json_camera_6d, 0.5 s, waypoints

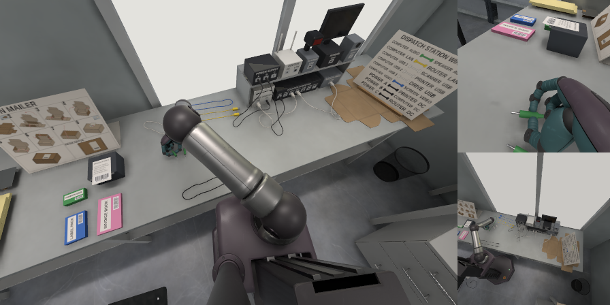R -273 10 834, 17 82 55, -94 31 -17, 0, tips 17 35 106, 24 55 108, 7 45 63, -10 43 57, -22 42 51. Base. Head -6 61. Camera 753, 0 -49 -87
{"arm": {"position": [-0.273, 0.010, 0.834], "rotation": [0.311, 0.481, -0.819, -0.935, 0.309, -0.174], "gripper": 0.000, "thumb": [0.017, 0.035, 0.106], "index": [0.024, 0.055, 0.108], "middle": [0.007, 0.045, 0.063], "ring": [-0.010, 0.043, 0.057], "little": [-0.022, 0.042, 0.051]}, "base": [0.000, 0.000, 0.000], "head": [-0.111, 1.061]}

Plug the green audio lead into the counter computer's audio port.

{"arm": {"position": [-0.257, 0.073, 0.723], "rotation": [0.307, 0.474, -0.825, -0.937, 0.302, -0.175], "gripper": 0.000, "thumb": [0.020, 0.046, 0.101], "index": [0.021, 0.046, 0.102], "middle": [0.007, 0.045, 0.063], "ring": [-0.010, 0.043, 0.056], "little": [-0.021, 0.042, 0.051]}, "base": [0.000, 0.000, 0.000], "head": [-0.111, 1.061]}
